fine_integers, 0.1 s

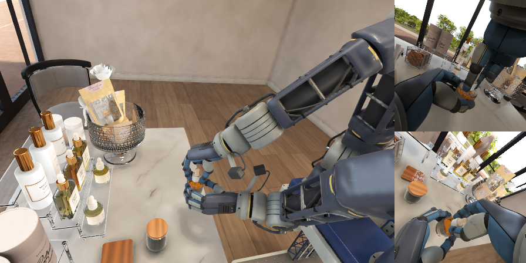R 652 -159 137, 0 0 -100, 81 -58 0, 15, tips 13 25 104, 19 53 105, 5 53 105, -8 36 47. L 652 -155 112, 40 -89 -23, -91 -41 0, 34, tips 12 -14 105, 17 -59 105, 3 -61 106, -11 -59 101. Camera 790 211 539, -26 -79 -55, -96 23 13
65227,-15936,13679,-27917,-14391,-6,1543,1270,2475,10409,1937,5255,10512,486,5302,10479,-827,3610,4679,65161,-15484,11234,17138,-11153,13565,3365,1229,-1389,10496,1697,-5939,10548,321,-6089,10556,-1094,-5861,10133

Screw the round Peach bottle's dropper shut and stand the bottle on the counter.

65216,-16015,13625,-28094,-14158,64,17,1366,3561,10088,1855,4834,10377,479,4726,10263,-825,3546,4748,65173,-15425,11262,17140,-11134,13570,1853,1477,-4241,9700,1679,-4425,10132,364,-5119,10259,-1071,-5643,10100
